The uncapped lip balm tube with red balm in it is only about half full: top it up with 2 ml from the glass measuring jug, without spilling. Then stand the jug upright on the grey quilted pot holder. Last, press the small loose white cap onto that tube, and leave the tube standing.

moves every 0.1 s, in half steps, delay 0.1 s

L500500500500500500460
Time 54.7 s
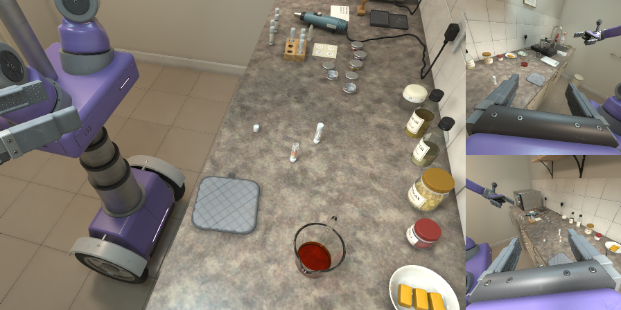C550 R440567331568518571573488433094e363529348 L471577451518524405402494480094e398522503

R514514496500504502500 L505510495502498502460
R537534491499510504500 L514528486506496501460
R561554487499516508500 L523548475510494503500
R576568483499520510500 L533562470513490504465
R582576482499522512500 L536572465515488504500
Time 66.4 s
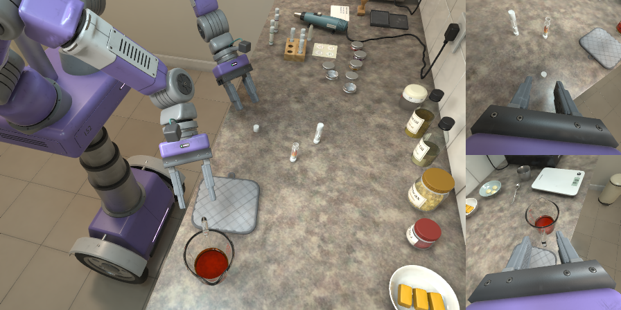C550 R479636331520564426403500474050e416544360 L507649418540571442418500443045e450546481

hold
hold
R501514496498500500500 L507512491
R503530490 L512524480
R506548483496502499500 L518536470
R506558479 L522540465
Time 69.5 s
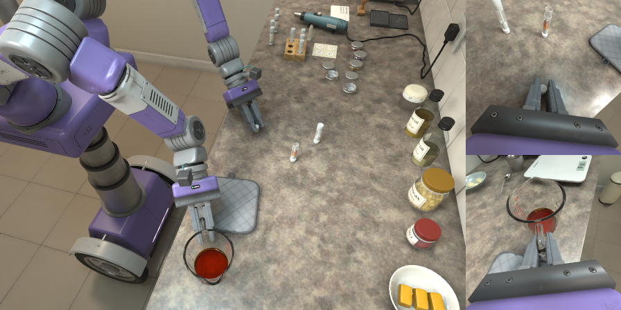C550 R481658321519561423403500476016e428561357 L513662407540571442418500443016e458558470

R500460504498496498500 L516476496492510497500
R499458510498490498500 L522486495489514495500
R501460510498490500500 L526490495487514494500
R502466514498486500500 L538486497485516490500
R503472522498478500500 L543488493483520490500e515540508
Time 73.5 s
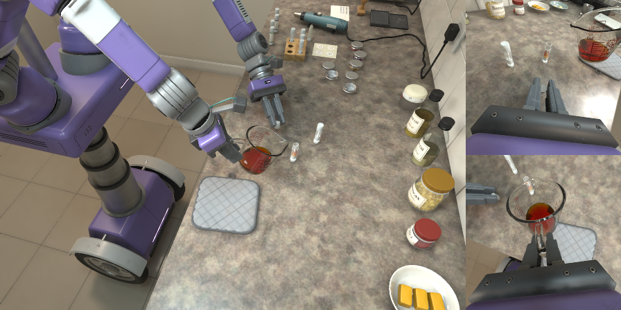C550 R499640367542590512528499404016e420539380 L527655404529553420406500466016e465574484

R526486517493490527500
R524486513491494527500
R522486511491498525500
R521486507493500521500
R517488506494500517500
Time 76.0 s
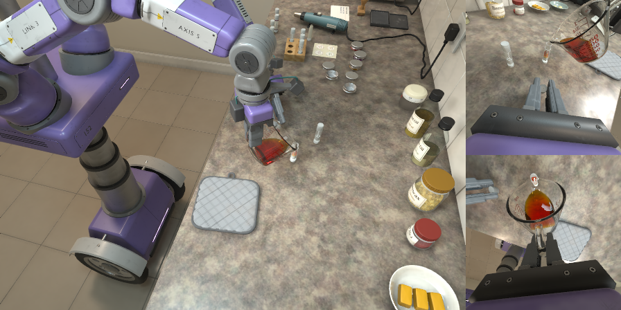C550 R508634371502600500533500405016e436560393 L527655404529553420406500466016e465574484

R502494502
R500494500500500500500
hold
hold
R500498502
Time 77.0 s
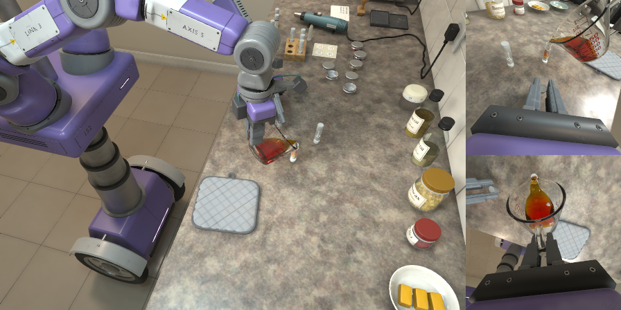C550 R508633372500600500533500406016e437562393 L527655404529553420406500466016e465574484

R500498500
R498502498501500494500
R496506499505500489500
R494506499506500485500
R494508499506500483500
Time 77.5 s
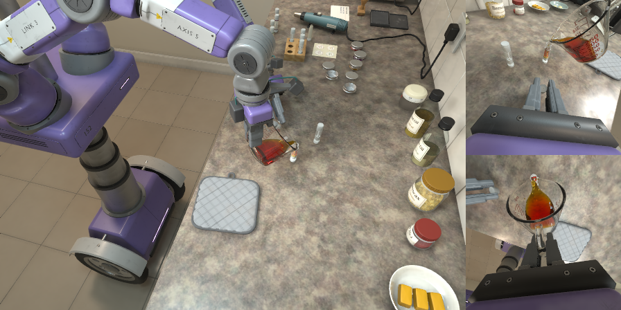C550 R508635371505600502533500406016e436559393 L527655404529553420406500466016e465574484

R496504499
hold
R500498500500500498500
hold
hold
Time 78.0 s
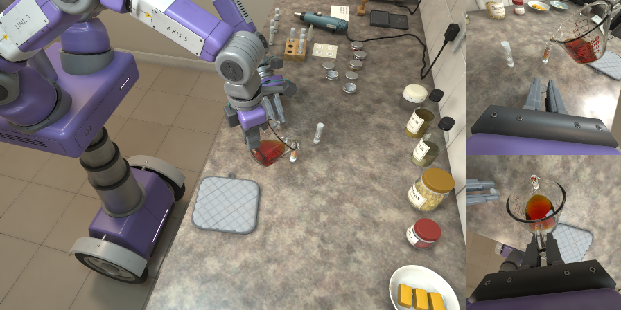C550 R507636371511599503533500406016e433554393 L527655404529553420406500466016e465574484

hold
hold
R502496502
hold
hold
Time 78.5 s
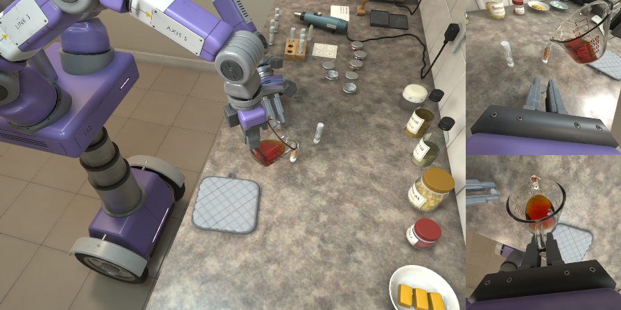C550 R507636371511599503533500406016e433554393 L527655404529553420406500466016e465574484

hold
hold
hold
hold
hold
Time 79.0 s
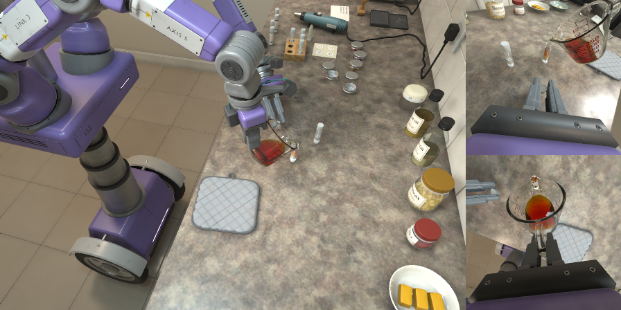C550 R507636371511599503533500406016e433554393 L527655404529553420406500466016e465574484

hold
R502494500499500504500
R504490500497500508500
R506490499497500508500
R506492501497500508500
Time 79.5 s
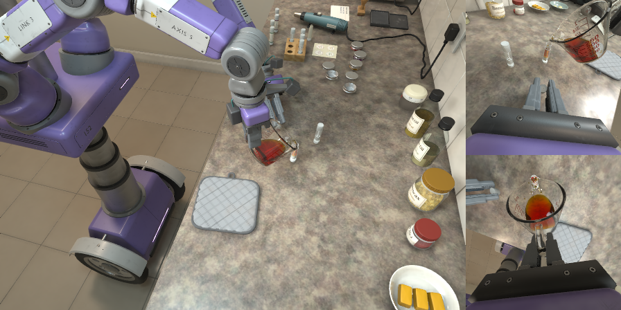C550 R508635371506600502533500406016e435557393 L527655404529553420406500466016e465574484

R504492501497500506500
R502492502499500504500
R502492500499500504500
R502494500
hold
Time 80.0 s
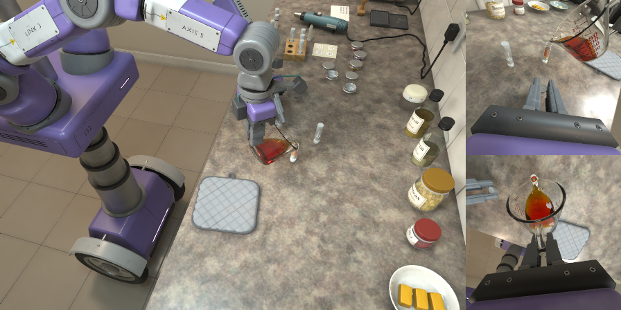C550 R509633371500600499533499406016e437562393 L527655404529553420406500466016e465574484

hold
hold
hold
R498500500502500498500
R496502500503500494500
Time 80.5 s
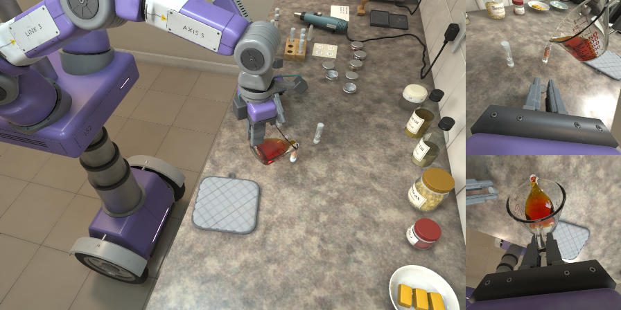C550 R509633371500600500533499406016e438562393 L527655404529553420406500466016e465574484

R496504500503500492500
R496506499503500490500
R496506499504500487500
R496504499504500487500
R496500500503500492500
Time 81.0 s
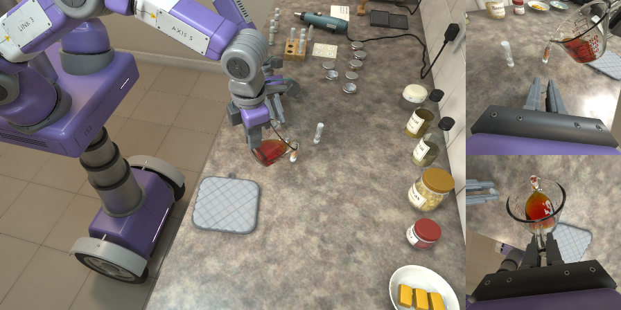C550 R508636371509600503533500406016e435557393 L527655404529553420406500466016e465574484

R498498500
hold
hold
R500498500
hold
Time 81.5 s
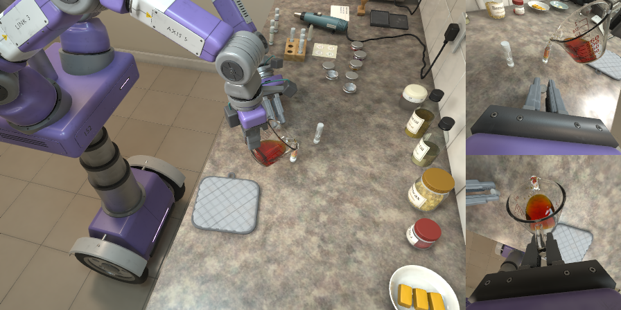C550 R507636371511599504533500406016e433554393 L527655404529553420406500466016e465574484

R498498500
hold
hold
hold
hold
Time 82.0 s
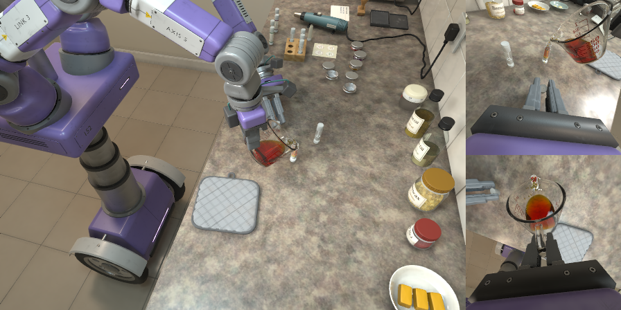C550 R507636371511599504533500406016e433554393 L527655404529553420406500466016e465574484

hold
hold
hold
hold
R502494502499500504500
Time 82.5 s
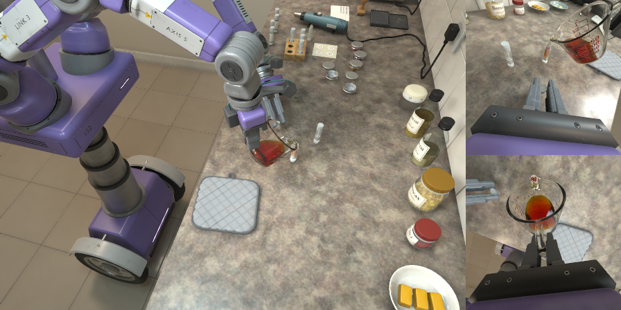C550 R507636371511599504533500406016e433554393 L527655404529553420406500466016e465574484

R504490501497500508500
R506488501497500508500
R504490501497500508500
R502492502497500508500
R502492502497500506500
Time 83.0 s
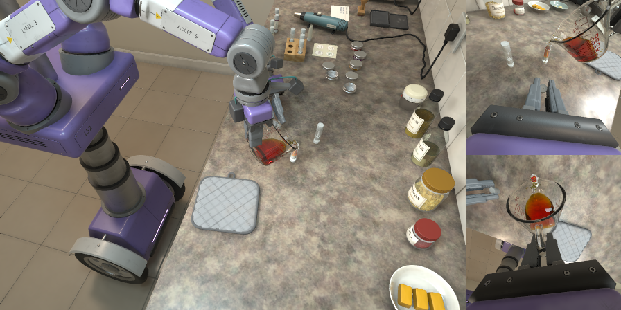C550 R508634371502600501533500406016e437560393 L527655404529553420406500466016e465574484

R504492500
R502494500498500502500
hold
hold
hold
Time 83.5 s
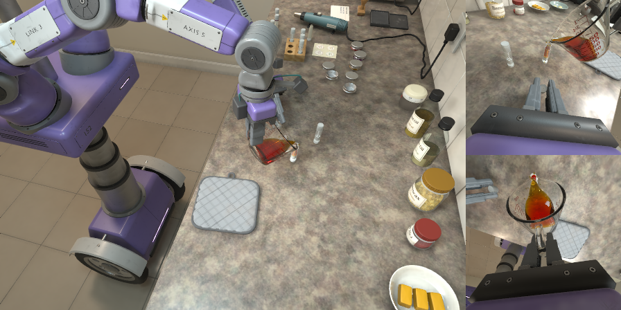C550 R508633371499600499533499406016e438562393 L527655404529553420406500466016e465574484

hold
hold
hold
R500500500501500496500
R498502500503500494500
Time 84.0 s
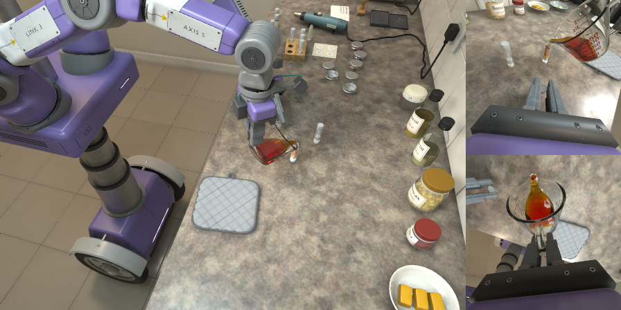C550 R508633371499600499533499406016e438562393 L527655404529553420406500466016e465574484

R496504500505500491500
R496506499504500487500
R496508499504500485500
R494504499504500487500
R496500499503500492500
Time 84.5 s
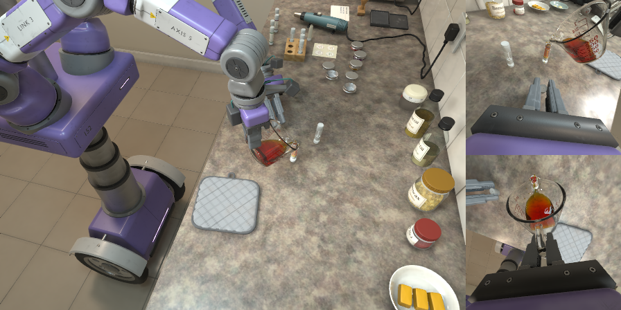C550 R507636371509600503533500406016e434556393 L527655404529553420406500466016e465574484

hold
R500498502
hold
R500498500
hold
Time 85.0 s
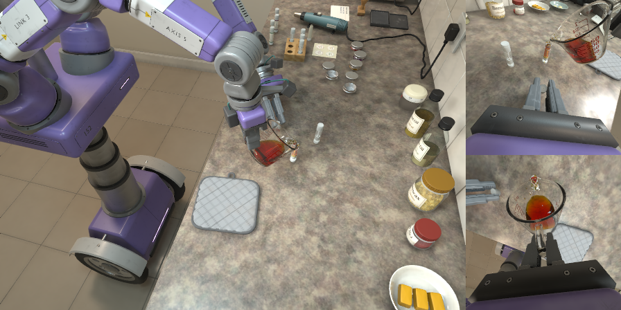C550 R507636371511599504533500406016e433554393 L527655404529553420406500466016e465574484

hold
hold
hold
hold
hold
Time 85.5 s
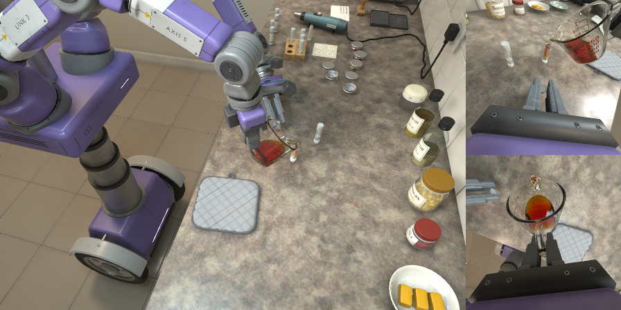C550 R507636371511599504533500406016e433554393 L527655404529553420406500466016e465574484

hold
hold
R494498499503500494500
R487502496504500487500
R479504493506500481500
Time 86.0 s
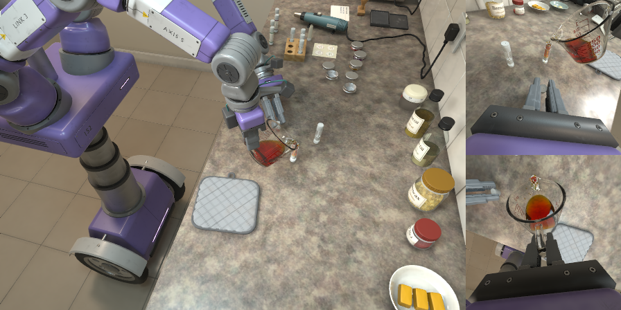C550 R506636371514599505533500406016e433553393 L527655404529553420406500466016e465574484

R472506489509500475500
R466508486510504471500
R461508481508506469500
R459508477508510469500
R460508473506514469500
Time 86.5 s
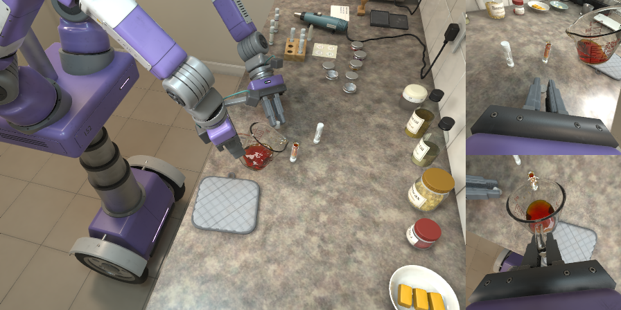C550 R497639366541590511528499404016e419538379 L527655404529553420406500466016e465574483

R466508470505514475500
R475508473504514479500
R477508475504514481500
R475508481502512486500
R481500480502510486500
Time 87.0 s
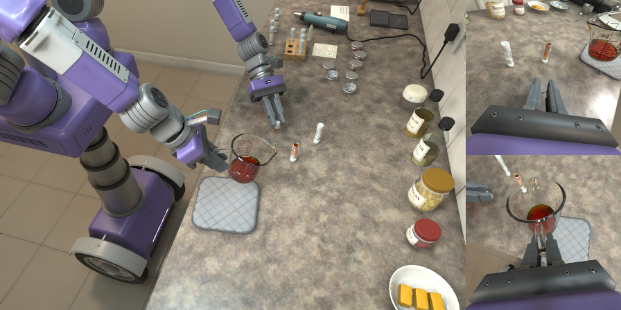C550 R490643360557582508516498401016e408538358 L527655404529553420406500466016e465574484

R484498484503510488500
R486496482502510486500
R481502480502512482500
R474508467503518475500
R469520463505520475500
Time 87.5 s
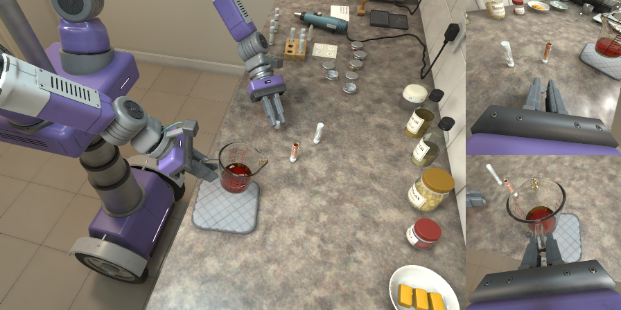C550 R484644354568573501504498400016e395547336 L527655404529553420406500466016e465574483

R470534467505520475500
R479540478502514482500
R489538489501508490500
R496532497
R498524500500500498500
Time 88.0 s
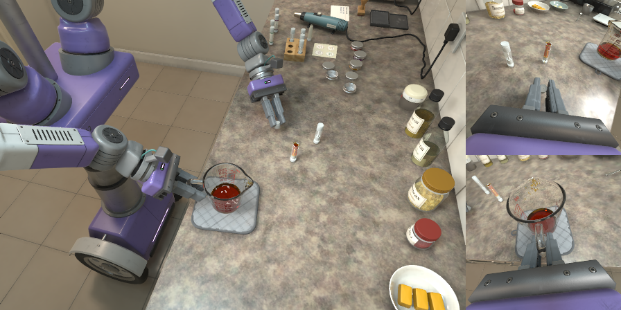C550 R479653348578562493491501400016e385568319 L527655404529553420406500466016e465574484

R500512500
hold
hold
R500502500500500500529
hold
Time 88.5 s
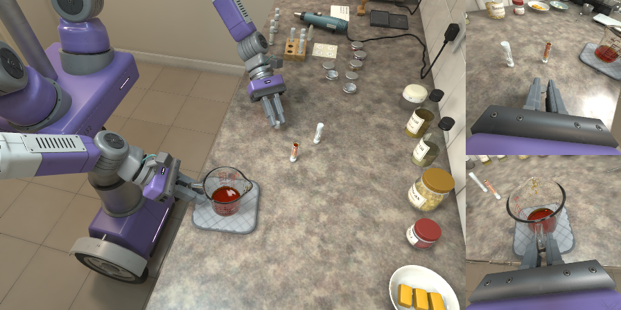C550 R479656348579561493491501400016e385572317 L527655404529553420406500466016e465574484

hold
hold
hold
hold
hold
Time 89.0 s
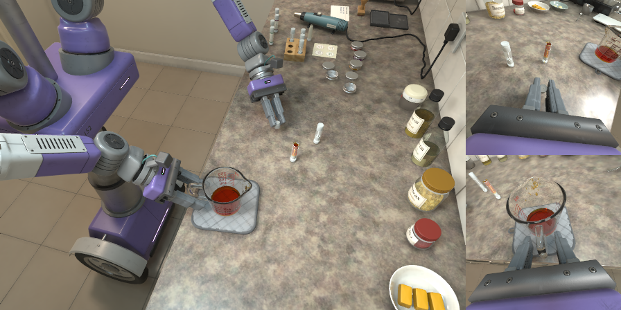C550 R479656348579561493491501400045e385572317 L527655404529553420406500466016e465574484

R486496502
R466488504
R440478505
R420470508
R435468526
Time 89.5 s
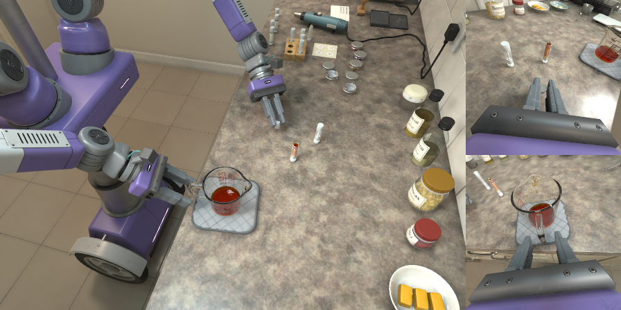C550 R469652348579561493491501400045e380569317 L527655404529553420406500466016e465574483

R470472550500496498500
R516484565500494496500
R555494568499494494500
R575500567500494496500
R579502569500494496500
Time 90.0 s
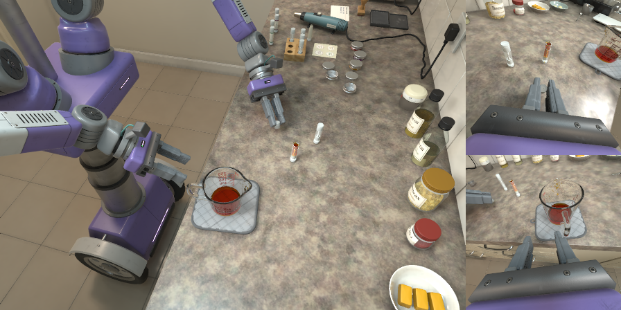C550 R472648365581559497495501400045e387568319 L527655404529553420406500466016e465574484

R580500565499494494500
R584500558499494494500
R590500543500494496500
R596500527501494496500
R600500514501492494500
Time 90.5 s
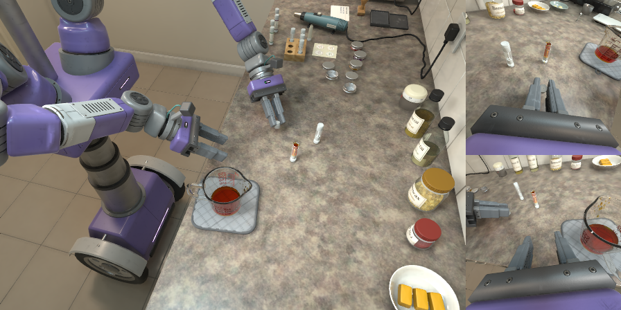C550 R493648378583555500500500400045e405575325 L527655404529553420406500466016e465574484

R600500508499492494500
R599500504499494494500
R599500504499494494500
R585500502500494496500
R565500502500496496500
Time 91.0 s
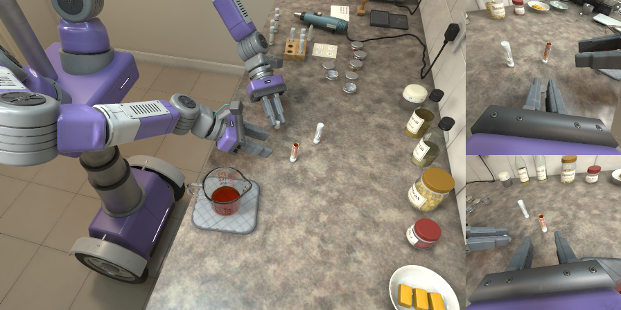C550 R520648380586551506507500400045e419582333 L527655404529553420406500466016e465574484

R538500499
hold
hold
hold
hold
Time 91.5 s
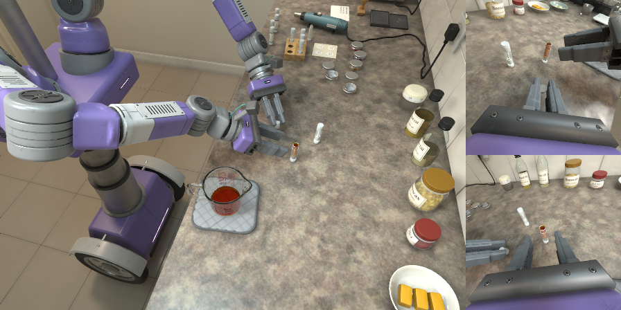C550 R527648380586550506508500400045e423584337 L527655404529553420406500466016e465574484

hold
hold
R500500498
hold
hold
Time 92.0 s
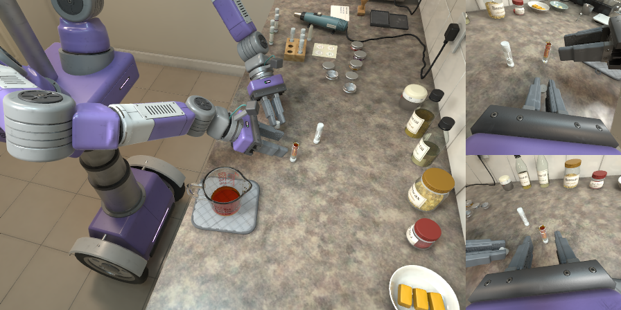C550 R527648380586550506508500400045e423584337 L527655404529553420406500466016e465574484

R508512501
R516526502502498500500
R527538503
R532542500
R533538504
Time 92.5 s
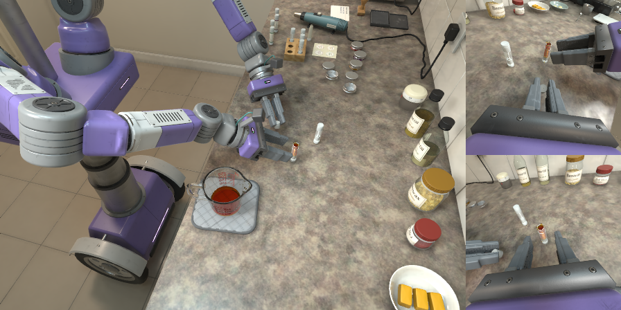C550 R531654380586550508509501400045e425589338 L527655404529553420406500466016e465574484

R529528503
R522518501
R516512502
R510506501
R504502500
